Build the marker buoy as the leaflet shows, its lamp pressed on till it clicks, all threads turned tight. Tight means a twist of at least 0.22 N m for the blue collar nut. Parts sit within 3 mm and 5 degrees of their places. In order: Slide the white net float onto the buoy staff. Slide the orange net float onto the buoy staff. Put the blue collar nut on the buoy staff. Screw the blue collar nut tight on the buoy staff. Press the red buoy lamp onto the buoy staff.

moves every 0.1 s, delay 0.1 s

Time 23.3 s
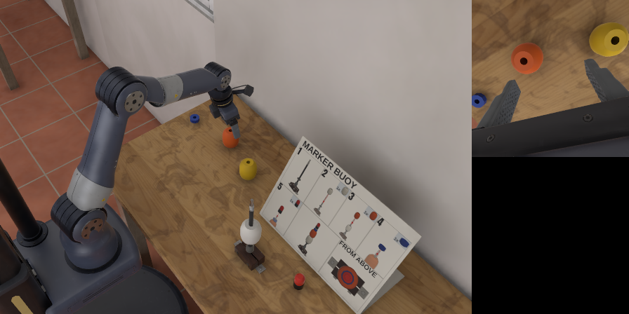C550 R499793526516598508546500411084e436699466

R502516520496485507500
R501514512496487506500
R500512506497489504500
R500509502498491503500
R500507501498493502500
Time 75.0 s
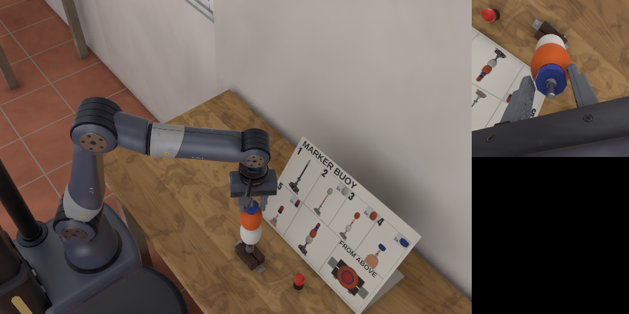C550 R513764426500600500401500485044e430688427

R500500500500448501500
R500500500500447501500
R499500500500448500500
R499499500500449500500
R499499499500447500500
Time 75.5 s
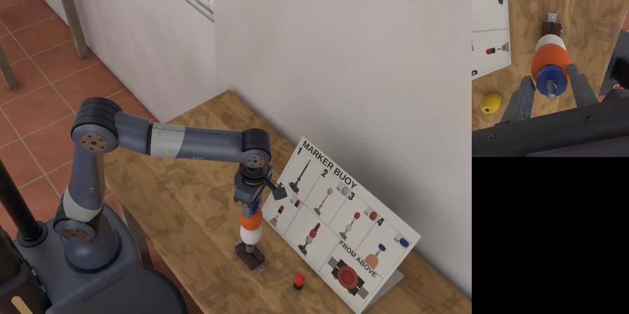C550 R513764426500600500458500409044e430688427

R500500499500448500500
R500500500500449500500
R500500500500449500500
R499500500500448500500
R499500500500448500500
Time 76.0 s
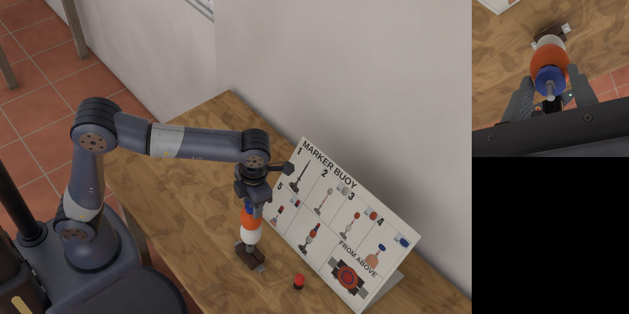C550 R513764426500600500553500415044e430688427

R500499500500447500500
R500499500500449500500
R499500500500448500500
R499500500500452500500
R500499500500471500500
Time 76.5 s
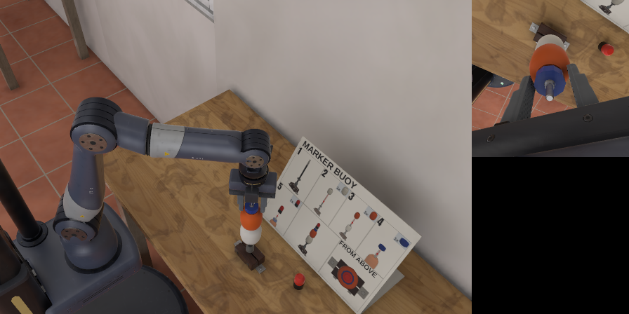C550 R513764426500600501600500498044e430688427

R500499499499490500500
hold
R499500500
R499500500500501500460
R500500500500501500460
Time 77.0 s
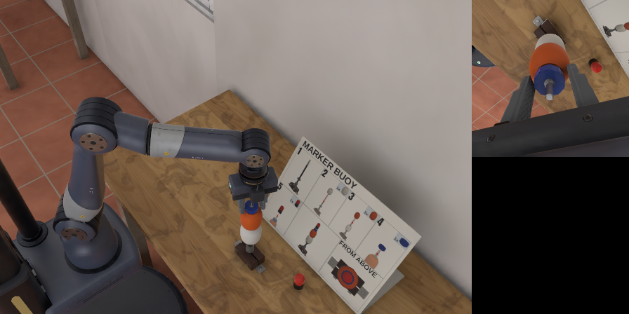C550 R513764426500600500597500525044e430688427

R500500500500500500460
hold
R500500500501504500500
R500500500501522500500
R500500500500541500500
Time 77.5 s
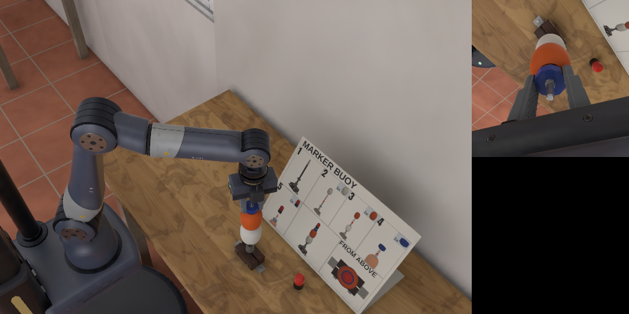C550 R513764426500600500598500522033e430688427

R500500500500551499500
R500500500500552499500
R500500500500553500500
R500500500500552500500
R500500500500552500500
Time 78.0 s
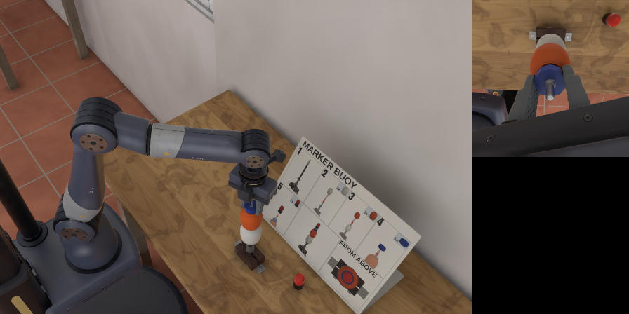C550 R513764426500600500578500437033e430688427

R500500500500552500500
R500500500500553500500
R500500500499552500500
R500500500499552500500
R500500500499553499500
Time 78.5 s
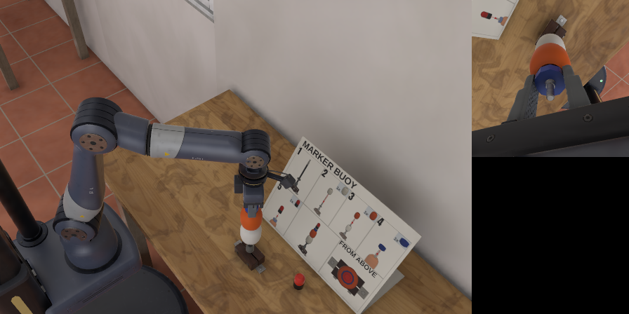C550 R513764426500600501491501400033e430688427

R500500500499552499500
R500500500500551500500
R500500500500552500500
R500500500499552500500
R500500500499552500500
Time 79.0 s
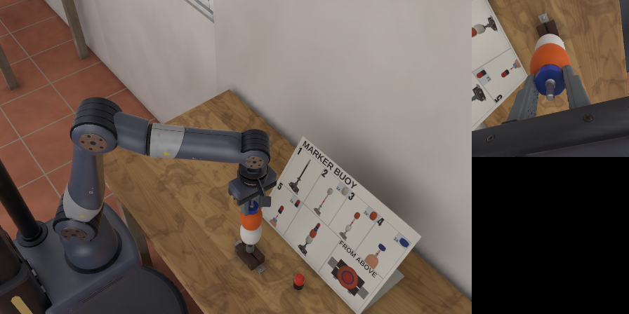C550 R513764426500600501411500454033e430688427

R500500500500552500500
R500500500500552500500
R500500500500548500500
R500500500500531500500
R500500500500511500500
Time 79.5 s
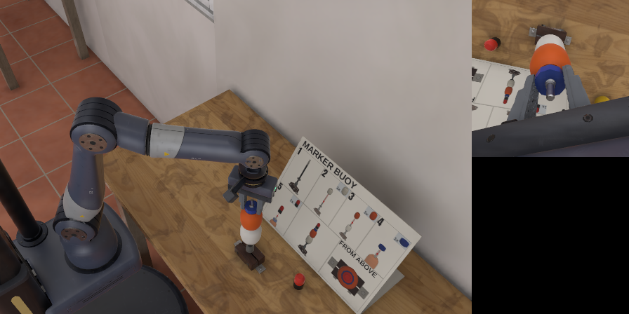C550 R513764426500600501411500546033e430688427

hold
hold
R500500500500510500500
R500500500500518500500
R500500500500513500500
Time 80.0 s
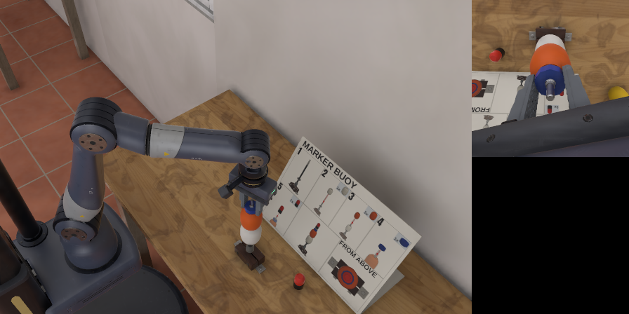C550 R513764426500600500419500559033e430688427

hold
hold
R500500500500501500523
hold
hold
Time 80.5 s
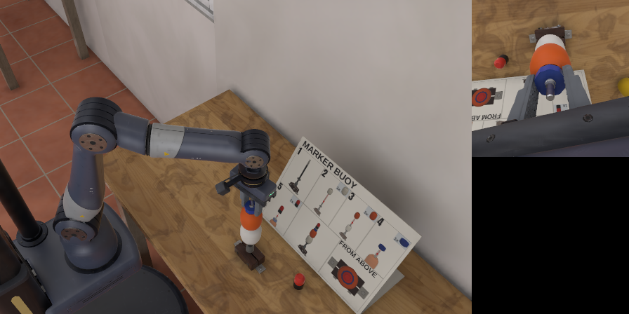C550 R513764426500600500426500567034e430688427

R500499500
hold
hold
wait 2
R499489500
R499478500
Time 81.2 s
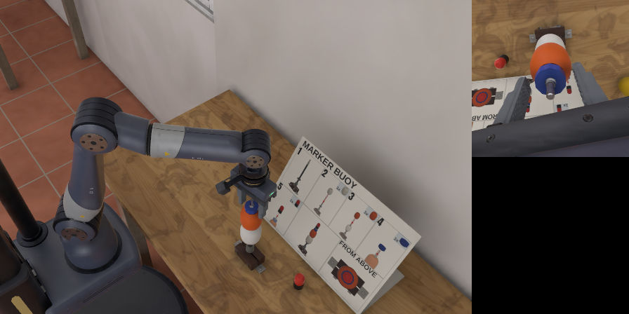C550 R513764426500600500426500568056e430688427

R500468499
R503464497500499500500
R514469489500493500500
R525481480500488500500
R531503476500486501500
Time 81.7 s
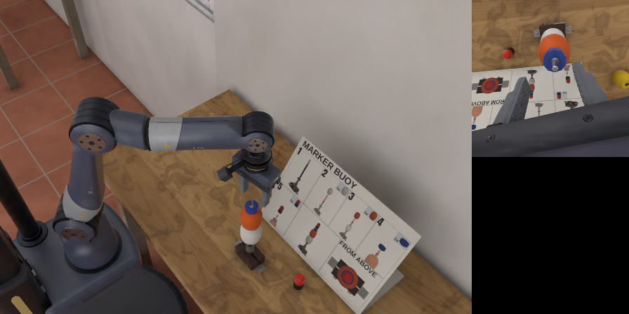C550 R516748424501600500423500564056e431688426

R533522475500485500500
R531534477500486500500
R528539479500486500500
R523542483499487500500
R521544485499488499500
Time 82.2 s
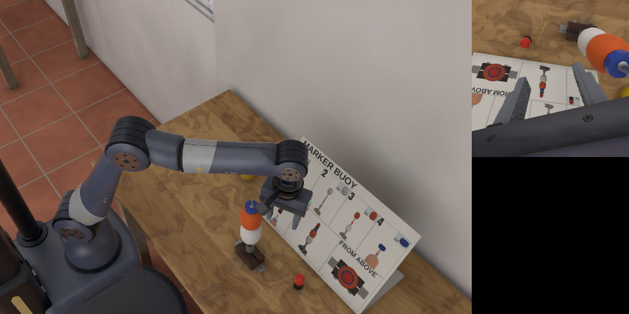C550 R533760411499600501409499541056e449697421

R519545487500488499500
R516546488500488500500
R514548490500488500500
R513547493500488499500
R510544495500489499500
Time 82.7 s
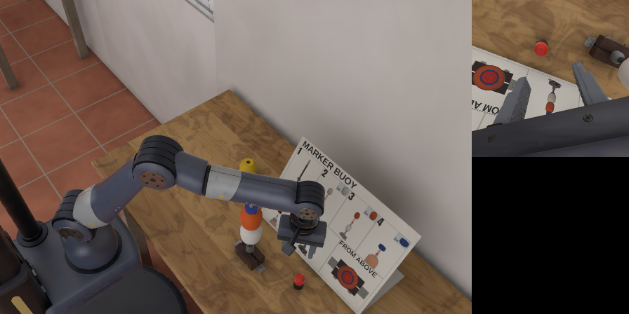C550 R543785404499600500402499519056e461708417

R507540496500490500500
R505533498500492500500
R503526499500494499500
R501518499500496499500
R501510499
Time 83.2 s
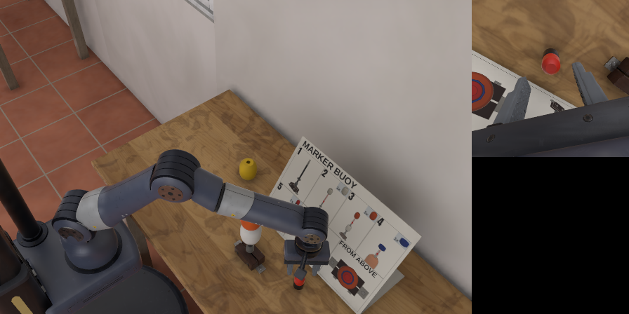C550 R547806402500600500400500502056e469716415

R500504500500499500500
hold
hold
hold
hold
R498509501
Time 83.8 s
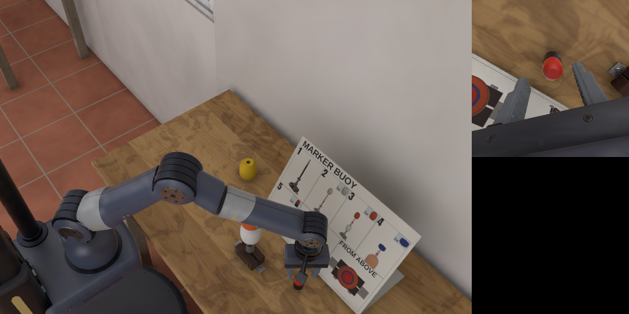C550 R547809402500600500400500500056e470717415

R497520502
R498526502
R499525501
R499523500
R499517500
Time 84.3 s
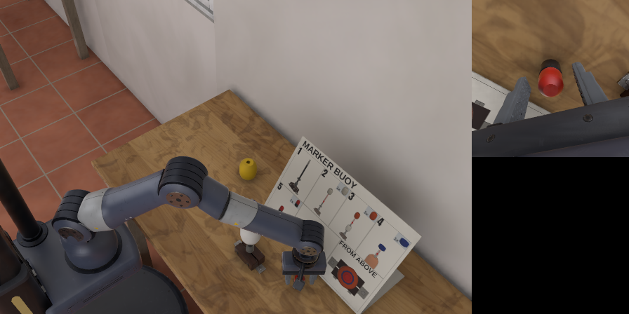C550 R546821403500600500400500500056e473721415

R499509500
hold
hold
R500499500499500499460
R500499500499500500460
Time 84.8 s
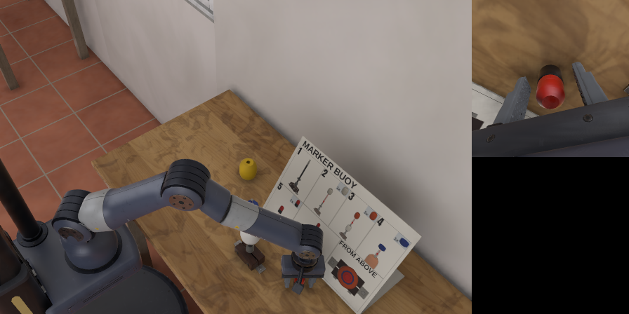C550 R547824403500600500400500500055e474723415

R499499500500500500460
R499499500500500500460
R499499500500500500467
hold
hold
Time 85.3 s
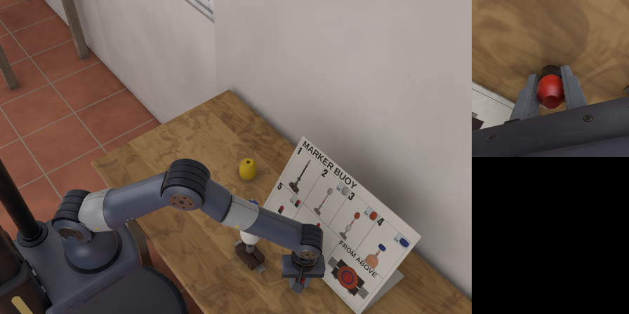C550 R547825403500600500400500500028e474723415

hold
R499488500
R499476500
R499465501500497499500
R498459501500493500500
R496460502500488500500
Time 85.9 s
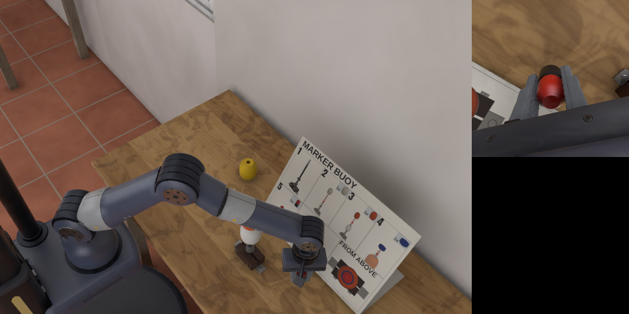C550 R547815403501600500400501498028e471719415

R495462503500484500500
R494463503500482501500
R494462503500481501500
R494460503500481500500
R493460504500482500500
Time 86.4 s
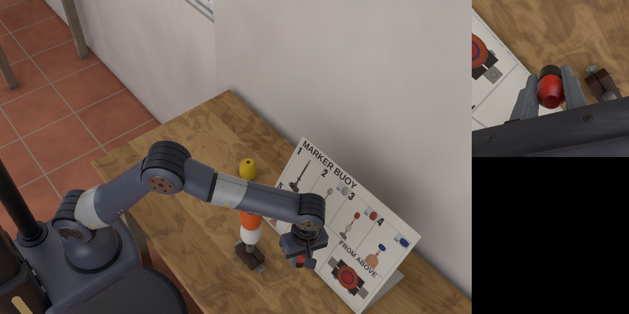C550 R544794404500600500405500468028e464710417

R491458505500482500500
R490457506500481500500
R487458508500481501500
R484460509500482501500
R480461511500482500500
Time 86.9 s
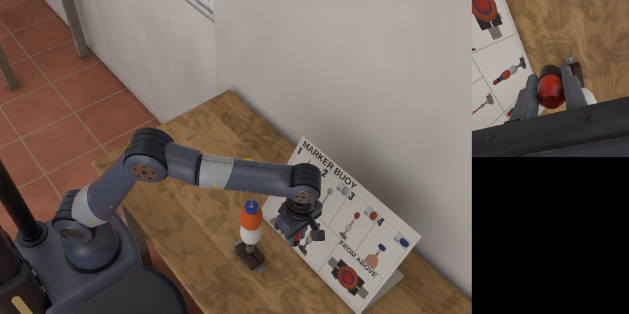C550 R539769408500600500425500434028e456703419

R476464514500482500500
R471467518500481501500
R469472519500482501500
R469479518500484501500
R471485517501487500500
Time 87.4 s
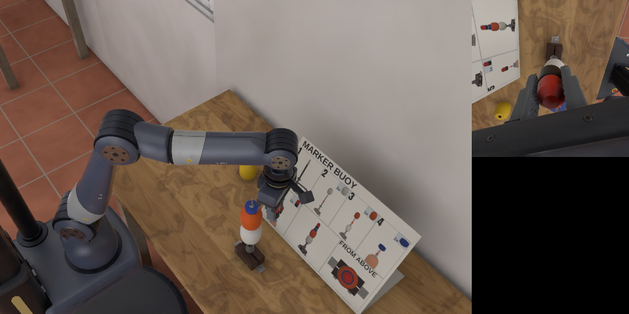C550 R525752417501600499451500413028e442693424

R477490514501490500500
R484494510500493500500
R491497505
R496498502500499501500
hold
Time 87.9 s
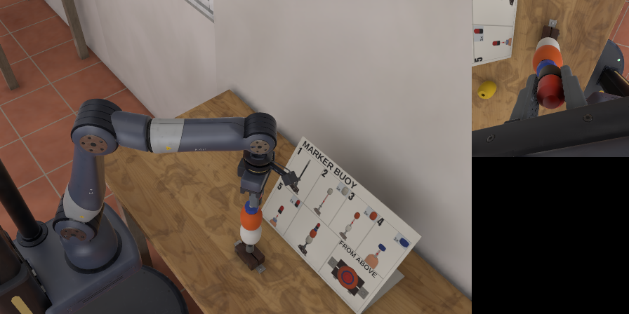C550 R516748422501600500464500407028e430688426

R500500500
hold
hold
R496501505
R493503509
R494504509
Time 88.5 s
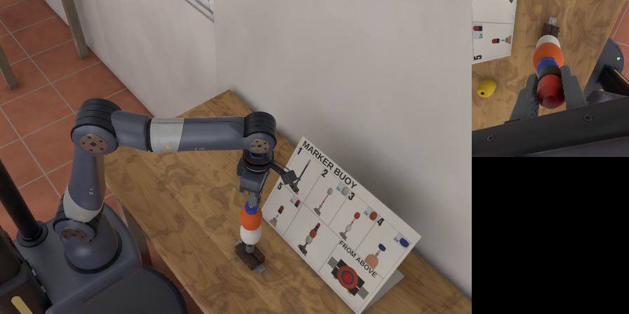C550 R514748424500600500464500407028e430688426

R497505505
R498505501
R499505500
R500505500
R500505500
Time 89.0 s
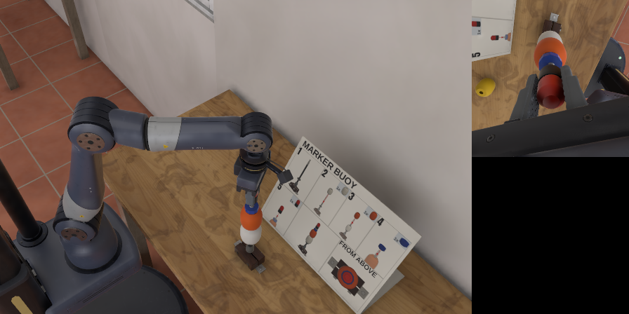C550 R513751426500600500464500407028e429687427

hold
hold
hold
R499503500
R499507500
R499509500
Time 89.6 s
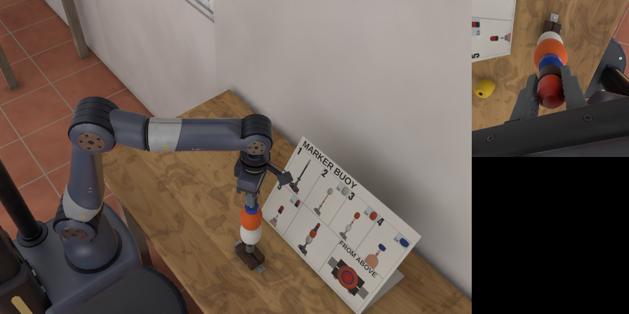C550 R513753426500600500464500407028e429687427

R500509500
R500508500
R500511500
hold
hold
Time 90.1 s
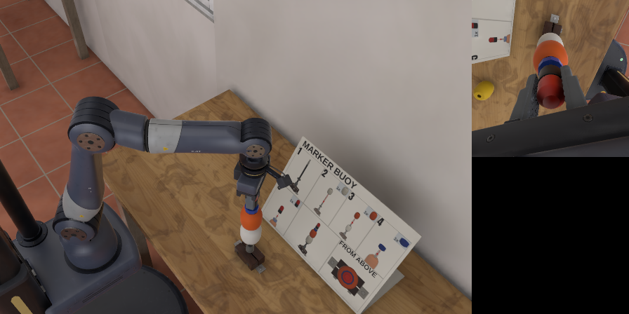C550 R513755426501600500464500407028e429687427

R499507500
R499504500
R499500500
R499497500
hold
R499496500
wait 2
R499498500
R499499500500500500534
hold
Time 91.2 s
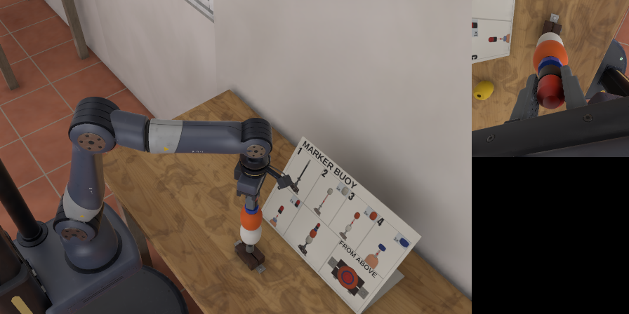C550 R513755426500600500464500407028e429687427

R499500500
hold
hold
hold
R500498500
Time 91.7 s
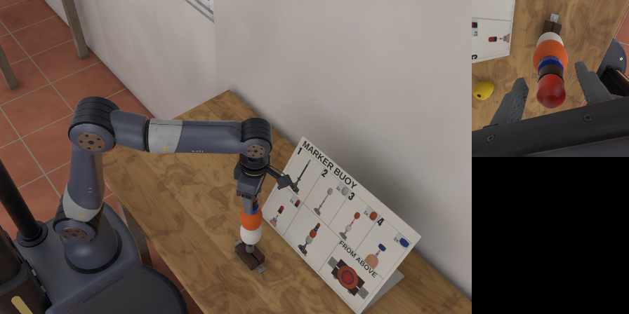C550 R513755426500600500464500407062e429687427

R500490500
R499481500
R499472500
R497466500
R491463500
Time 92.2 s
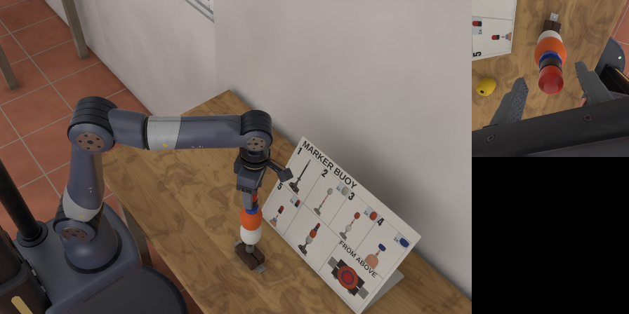C550 R513748426500600500464500407062e428687427

R484464500
R480469500
R479475500
R483482500
R487487500
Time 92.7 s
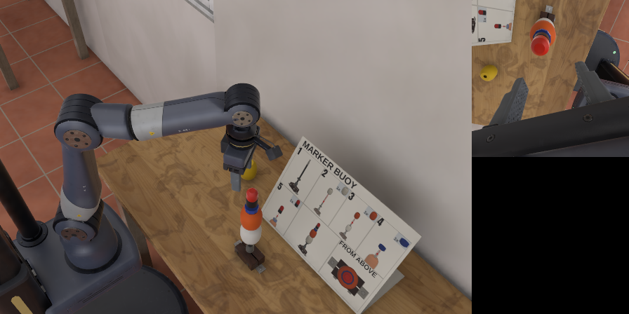C550 R505730426500600500464500407062e421685427

R493493499
hold
hold
hold
R500500500
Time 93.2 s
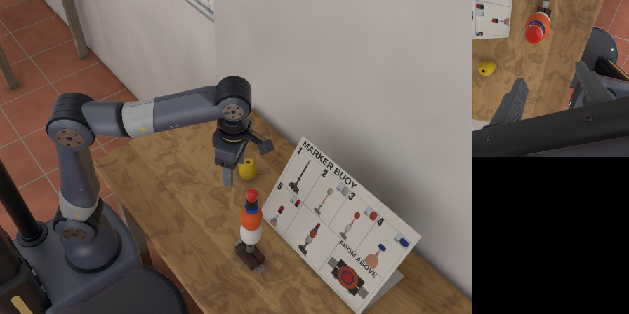C550 R502727426500600500464500407062e419684427

hold
hold
hold
hold
hold
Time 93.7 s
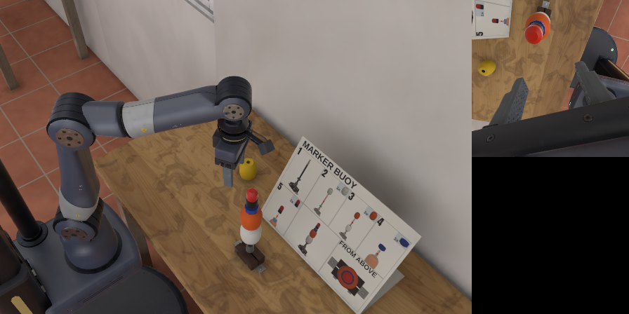C550 R502727426500600500464500407062e419684427

hold
hold
hold
hold
hold
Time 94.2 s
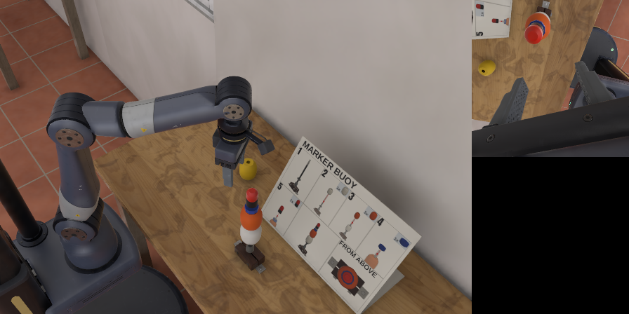C550 R502727426500600500464500407062e419684427

done
